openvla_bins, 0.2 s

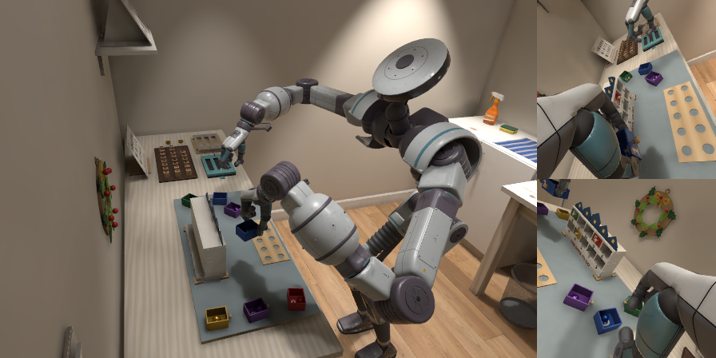R -158 -48 1565, -14 90 40, -65 22 -73, 18, tips 24 32 133, 25 85 135, 9 55 92. L -48 144 1158, -9 87 48, 65 42 -64, 27, tips 22 -25 153, 22 -89 154, 9 -56 78. Base. Camera 909, 5 -86 -51

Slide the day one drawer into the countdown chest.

128 128 128 128 128 128 38 128 128 128 128 128 128 128 128 128 149 130 165 127 143 136 26 128 128 128 128 128 128 128 128 128 128 128 128
